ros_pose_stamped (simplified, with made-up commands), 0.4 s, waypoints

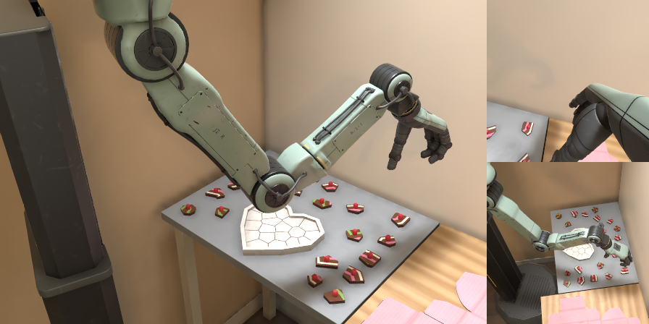R 715 7 1061, 0 0 -100, 100 0 0, 93, tips 19 -13 148, 22 124 149, 6 74 131, -17 78 137. Camera -115 -803 1719, 35 78 -52, 90 -43 -4
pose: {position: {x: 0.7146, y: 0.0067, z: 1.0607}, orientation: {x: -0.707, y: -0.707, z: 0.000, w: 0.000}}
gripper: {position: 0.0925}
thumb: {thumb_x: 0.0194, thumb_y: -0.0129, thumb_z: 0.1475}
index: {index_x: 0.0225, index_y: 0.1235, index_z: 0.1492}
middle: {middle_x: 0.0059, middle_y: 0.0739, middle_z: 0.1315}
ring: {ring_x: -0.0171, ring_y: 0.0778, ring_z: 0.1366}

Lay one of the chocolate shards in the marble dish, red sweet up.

pose: {position: {x: 0.7146, y: 0.0068, z: 1.0608}, orientation: {x: -0.707, y: -0.707, z: 0.000, w: 0.000}}
gripper: {position: 0.0811}
thumb: {thumb_x: 0.0193, thumb_y: -0.0128, thumb_z: 0.1476}
index: {index_x: 0.0198, index_y: 0.1251, index_z: 0.1481}
middle: {middle_x: 0.0083, middle_y: 0.0517, middle_z: 0.0905}
ring: {ring_x: -0.0131, ring_y: 0.0487, ring_z: 0.0806}
